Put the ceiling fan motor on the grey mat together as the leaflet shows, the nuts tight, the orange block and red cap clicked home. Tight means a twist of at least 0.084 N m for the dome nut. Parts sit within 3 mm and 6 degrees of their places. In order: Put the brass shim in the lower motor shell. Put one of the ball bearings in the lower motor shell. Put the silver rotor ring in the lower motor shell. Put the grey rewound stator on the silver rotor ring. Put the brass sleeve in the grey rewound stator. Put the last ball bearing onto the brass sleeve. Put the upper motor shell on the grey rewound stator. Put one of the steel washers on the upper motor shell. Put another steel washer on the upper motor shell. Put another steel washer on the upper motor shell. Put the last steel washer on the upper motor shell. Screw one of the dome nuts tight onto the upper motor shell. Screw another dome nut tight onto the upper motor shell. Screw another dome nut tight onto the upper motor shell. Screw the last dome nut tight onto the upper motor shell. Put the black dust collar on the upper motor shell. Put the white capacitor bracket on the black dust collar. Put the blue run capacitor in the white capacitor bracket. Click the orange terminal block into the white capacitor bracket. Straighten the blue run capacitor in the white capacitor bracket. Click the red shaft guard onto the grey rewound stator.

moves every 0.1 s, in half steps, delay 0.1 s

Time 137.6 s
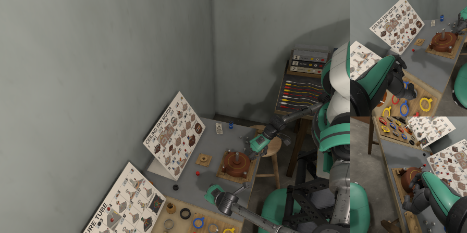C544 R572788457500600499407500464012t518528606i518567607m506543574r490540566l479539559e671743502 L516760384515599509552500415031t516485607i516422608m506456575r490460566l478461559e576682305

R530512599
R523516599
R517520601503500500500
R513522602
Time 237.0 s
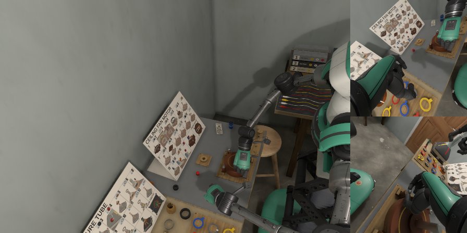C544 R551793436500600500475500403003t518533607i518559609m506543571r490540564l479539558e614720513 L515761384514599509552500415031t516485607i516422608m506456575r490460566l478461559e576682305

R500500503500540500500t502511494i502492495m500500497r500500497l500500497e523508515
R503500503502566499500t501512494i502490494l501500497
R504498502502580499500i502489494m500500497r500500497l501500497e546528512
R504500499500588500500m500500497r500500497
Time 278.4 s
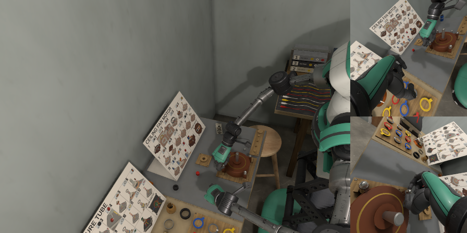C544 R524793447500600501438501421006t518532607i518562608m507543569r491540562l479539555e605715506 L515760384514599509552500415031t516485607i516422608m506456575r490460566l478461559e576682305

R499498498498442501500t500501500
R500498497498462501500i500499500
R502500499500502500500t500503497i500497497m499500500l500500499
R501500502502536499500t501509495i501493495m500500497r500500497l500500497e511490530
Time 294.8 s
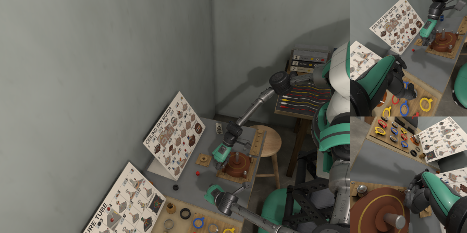C544 R524793448500600500420500440001t518535606i518559607m507543566r490541559l479540553e607715510 L515761384515599509552500415031t516485607i516422608m506456575r490460566l478461559e576682305

R503500497502582499500
R503500497502602499500m500501498r500501498l500501499
R502500499503612500500e501550435
R502500499503614500500
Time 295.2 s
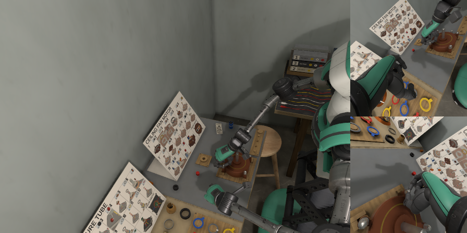C544 R525793448501600500400501496001t518536606i518559608m507544563r490542557l478541551e612725505 L515760384515599509552500415031t516485607i516422608m506456575r490460566l478461559e576682305

R500498497503612500500
R500498497503604500500t501509495i502491495m500501500r499501500e472512402
R499498498503540500500t501504498i501496498r500501500
R497498500500462500500t500499500i499500500m500499500r500499500
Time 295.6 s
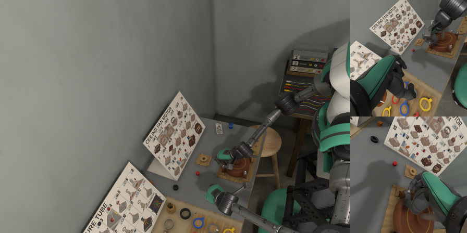C544 R526793448500600500428500570002t518535606i519559608m507545563r490543556l478542551e608731487 L516760384514599509552500415031t516485607i516422608m506456575r490460566l478461559e576682305

R496500501500412500500i499501500m500499500r500499500
R497500503500392500500t500499500i500502500e519472590
R498498501500386500500
R498498501497388500500
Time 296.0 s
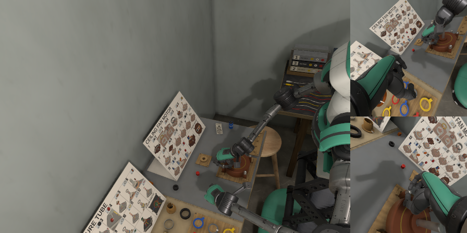C544 R525793447500600500404500527004t518534606i518561608m507544563r490542556l478542551e611728498 L516760384514599509552500415031t516485607i516422608m506456575r490460566l478461559e576682305

R498500501497400500500e489448550
R497498503497416503500t500499500
R497498503498428501500
R495498504498432501500
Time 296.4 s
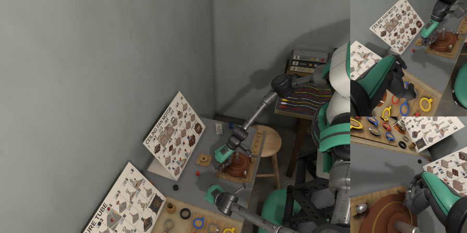C544 R525793447501600501410501456004t518533606i518561608m507544563r490542556l478542551e609718509 L515761384515599509552500415031t516485607i516422608m506456575r490460566l478461559e576682305

R496498501498432501500
R496498501498434501500t500501500
R499498498500436500500t499500500i500496500m499499511r500498510l501497508
R499498498500442500500i500495500
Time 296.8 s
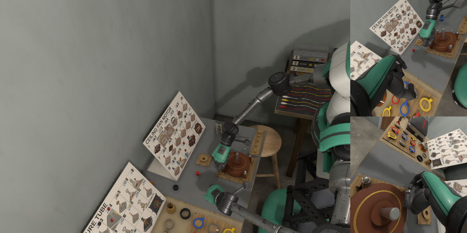C544 R524793447500600501442501418005t518533606i518561608m507544563r490542556l478542551e604714507 L515760384514599509552500415031t516485607i516422608m506456575r490460566l478461559e576682305

R500500497498460501500t500501500i500499500
R502500499498498501500t501506498i501496497m500501501r500501501l500500501
R501500502500532500500t501510496i501492495m500500497r500500497l500501498
R501498504502554499500t502513494i502490494l501500497
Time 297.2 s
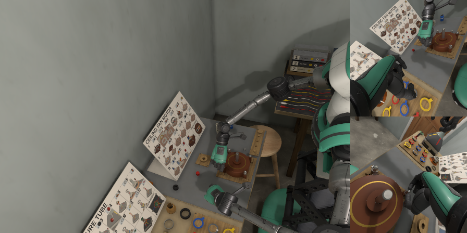C544 R524793447500600500465500406003t517533606i518559608m506543573r490540566l479539559e602716502 L515761384515599509552500415031t516485607i516422608m506456575r490460566l478461559e576682305

R503498503502566499500m500500497r500500497l501501497
R504500499500568500500i502489494m500500497r500500497e521498529
R504500499498570501500t501511494m501500497r500500497l500500498e531528513
R503500497500572500500m500500497r500500497l500500498
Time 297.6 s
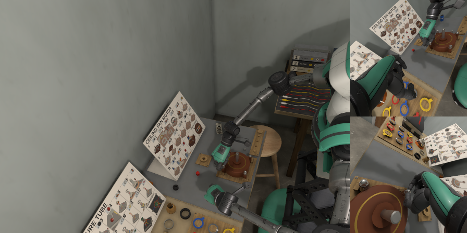C544 R524793448501600501428501431001t518535606i518559608m506543569r490540562l479540555e606714509 L515761384515599509552500415031t516485607i516422608m506456575r490460566l478461559e576682305

R503500497500576500500m500500497r500501497l500500498
R503500497502590499500
R503500497502604499500m500501498r500501498l500501498
R503500497503612500500e493540431
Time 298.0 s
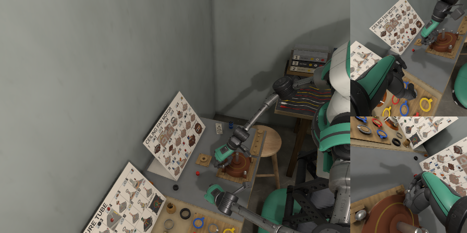C544 R525793448501600500400501492001t518535606i518559608m506543565r490541558l479540553e613727503 L515760384515599509552500415031t516485607i516422608m506456575r490460566l478461559e576682306

R502500499503614500500
R500498497503612500500m500501498r499501499l500501499e472518404
R500498497503590500500t501508496i502492496m500501499r500501499
R499498498503516500500t500503499i500498499m500500501r501500500
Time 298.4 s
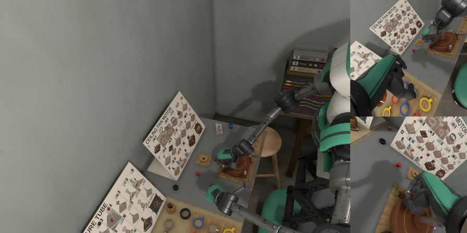C544 R526792448499600499426500567002t517535606i518559608m506545563r490542557l478541551e608731486 L516760384514599509552500415031t516485607i516422608m506456575r490460566l478461559e576682305

R497498500502442499500t500499500i500501500m500499501r500499501l500499501
R496500501499402498500i500502500e518480586
R498500501499390498500t501498500i500502500
R500500503500388500500
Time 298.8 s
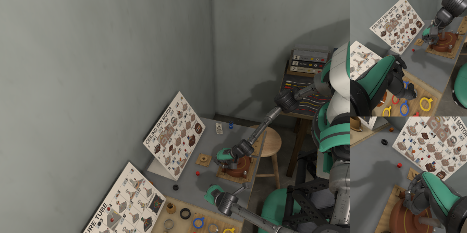C544 R525792448500600500409500541003t517534607i518560608m506544564r490541557l478541552e611730495 L515760384514599509552500415031t516485607i516422608m506456575r490460566l478461559e576682305

R498500501498390501500e497450564
R497498500497404500500
R497498503498418501500i500501500m500500502r500500502l501500501
R498498501498426501500m500500505r500500503
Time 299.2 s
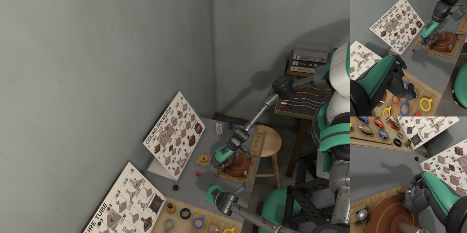C544 R525793447501600501406501465005t518532606i518561608m506544564r490541557l478541552e610720508 L515760384514599509552500415031t516485607i516422608m506456575r490460566l478461559e576682305

R497498503498430501500r500500503l500500502
R496498501498432501500m500500505r500500504
R497500500500432500500t500501500i500498500m500500506r500500506l500498506
R499500498500436500500t499505500i500495500
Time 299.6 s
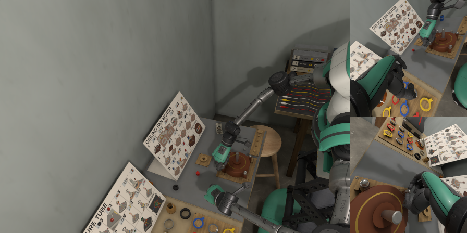C544 R524793447500600501437501423006t518532606i518562608m506544569r490540561l478541554e605714507 L515760384514599509552500415031t516485607i516422608m506456575r490460566l478461559e576682305

R500500497497444500500i500495500l501499504
R502498499497464500500t500500499i500499499
R502498499500484500500t501504497i501495496m500500499r500500499l501501499
Rt501509495i502491494m500500497r500500497l501500497
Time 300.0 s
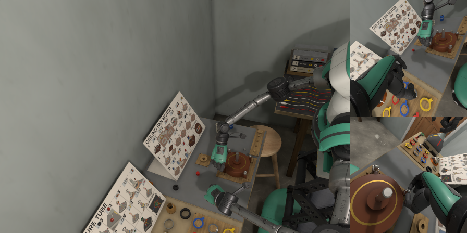C544 R524792447500600500471500404003t517534607i518559609m506544574r490541566l479539559e602716500 L515761384515599509552500415031t516485607i516422608m506456575r490460566l478461559e576682306

Rt501512494i502489494
R500498500500502500500m500500497r500500497l500500497
R500498500500514500500i502488494m500500497r500500497
R501500502500532500500t501512494m500500497r500500497l500500498
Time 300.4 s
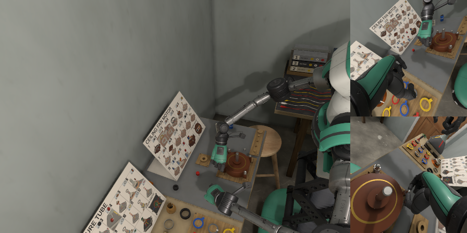C544 R524792447500600500471500404001t518535606i518559608m506544570r490540562l479539556e602716500 L515761384515599509552500415031t516485607i516422608m506456575r490460566l478461559e576682306

R500500503501552502500m500500497r500500497l501501498
R500500503502564499500m500500497r500500497l501501498
R501500502500568500500e523500532
R503500500500570500500m500500497r500501498l500501498
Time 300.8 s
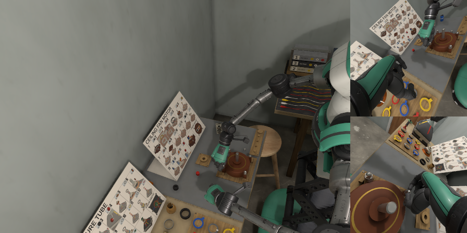C544 R524792447500600501442501419001t518535606i518558608m506544567r490540559l479540553e605715506 L516760384514599509552500415031t516485607i516422608m506456575r490460566l478461559e576682305

R503500500499572498500
R503500500499572498500
R504500499502582499500m500501499r499501499l499501499
R503500500502598499500
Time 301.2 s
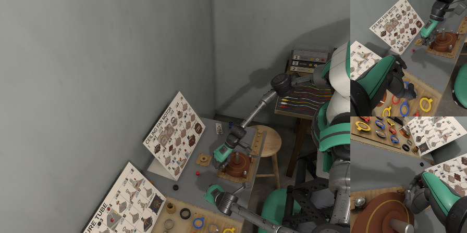C544 R525792448500600500409500459001t518535606i518558608m506544564r491541557l479541552e610719509 L515761384515599509552500415031t516485607i516422608m506456575r490460566l478461559e576682306

R503500500502610499500
R503500500502614499500r500501499
R502500499502612499500e479528407
R502500499502608499500
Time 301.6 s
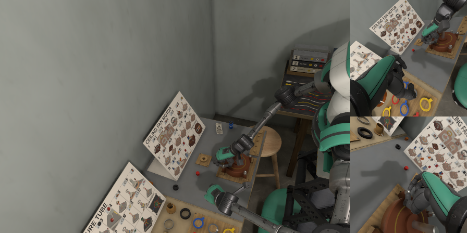C544 R525792448500600499406500533002t518535607i518558608m506545563r490542556l478542551e612730497 L516760384514599509552500415031t516485607i516422608m506456575r490460566l478461559e576682306

R502500499502556499500t501506497i501494497
R500500500502478499500t501500500i500501500r500499500
R498500501502420499500t500499500e515486573
R498500501500396497500t500498500i500502500
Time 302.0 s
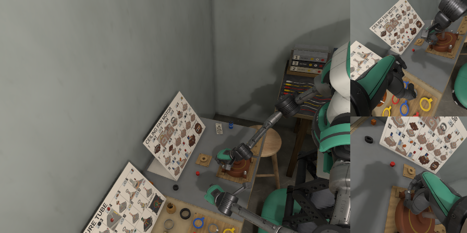C544 R525792448499600500423499564002t517534607i518558609m506545563r490542556l478542551e610732488 L515761384515599509552500415031t516485607i516422608m506456575r490460566l478461559e576682306

R498500501499388498500t500498500i500502500
R500502500499386498500e502454576
R500500500497396500500
R498498501497412500500i500501500m500499503r500499502l500499501
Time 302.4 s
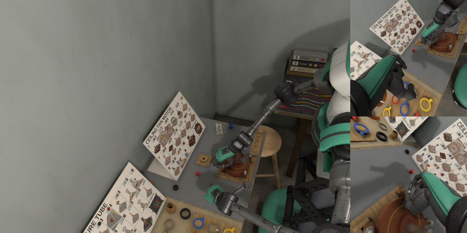C544 R525793447500600501401500490006t518532607i518561609m506545563r490542556l478542551e612725505 L516760384514599509552500415031t516485607i516422608m506456575r490460566l478461559e576682305

R497498503497424500500t500501499i500501499m500500506r500499504l501497503
R497500503498428501500m500500506l500499504
R497498503500432500500m500500506r500499506l501499503
R497498500500432500500m500499505
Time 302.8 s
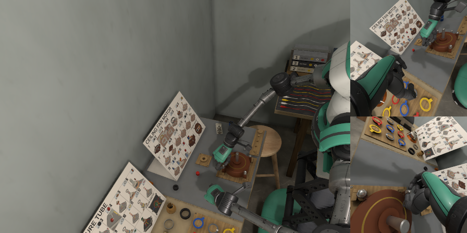C544 R525793447500600501424501435006t518532606i518562608m506544568r490541560l478540554e607716509 L515760384514599509552500415031t516485607i516422608m506456575r490460566l478461559e576682305

R497498497497434500500t500504500i500496500m500499504r500500505l501499505
R500500497497440500500i500495500
R500498497498458501500t500499500
R502500499500498500500t500501499i501498499
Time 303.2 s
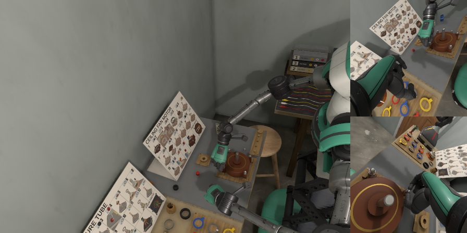C544 R524792447500600500462500408002t518534606i518560608m506543574r490540566l479539559e603717502 L515761384514599509552500415031t516485607i516422608m506456575r490460566l478461559e576682305

R501500502502534499500t500507496i501494496m500500498r500500497l500501498
R501500504502554499500t501509496m500500497l501500497
R503500503500564500500t501505498i501496498m500500497r500500497l501501497
R501500502500566500500t501506497i501494496m500500497r500500497l501501498
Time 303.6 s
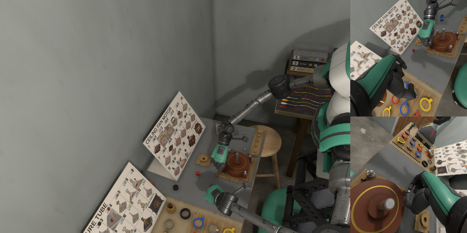C544 R524792447501600501448501415002t518534606i518559608m507543572r490540564l479539558e605716505 L515761384515599509552500415031t516485607i516422608m506456575r490460566l478461559e576682305

R503500500500566500500t500507497i501493496m500500497r500500497l500500498
R503500497500566500500t501508496i502492495m500500497r500500497l500500498
R503500497500570500500t501510495i502490494m500500497r500500497l500500498
R503500497500584500500i502489494m500500497l500501498
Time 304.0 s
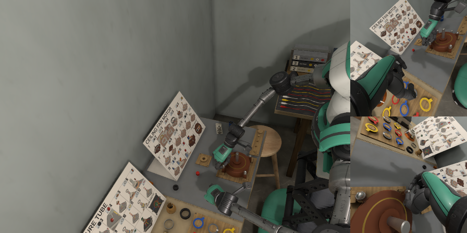C544 R525793448500600501414501450001t518535606i518559608m507543568r490540560l479540555e608716510 L515761384515599509552500415031t516485607i516422608m506456575r490460566l478461559e576682305

R502500499500600500500m500500497r500501497l500501498
R502498499502612499500t501512494i503488493l500501498e503550433
R502498499502614499500m500501498
R502500499503612500500r499501499l500501499
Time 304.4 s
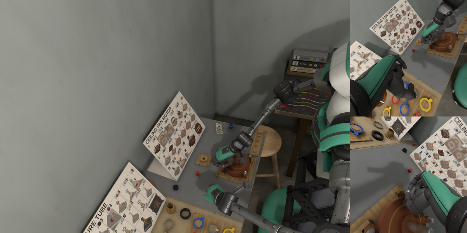C544 R525793448500600500401500517001t518535606i519559608m507543565r490541557l478541552e612727501 L516760384514599509552500415031t516485607i516422608m506456575r490460566l478461559e576682305

R502500499502604499500t501511494i499490494e472514402
R500500500502542499500t501505498i499496498r500501500
R498500501502462499500t501500500i500501500m500499501r501499500l500499500
R498500501500412497500t501499500
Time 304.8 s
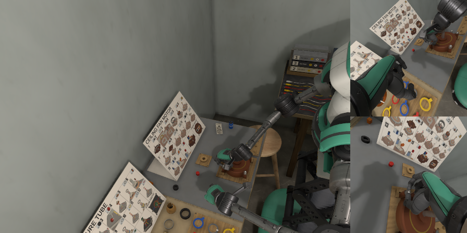C544 R525792448499600500430499571001t517535606i521558608m507544563r490542556l478542551e608731486 L515760383514599509552500415031t516485607i516422608m506456575r490460566l478461559e576682305

R500502503500392497500t501498500i500503500e517472589
R498502501500386500500
R500502500497386500500
R499500498497400500500e486448550
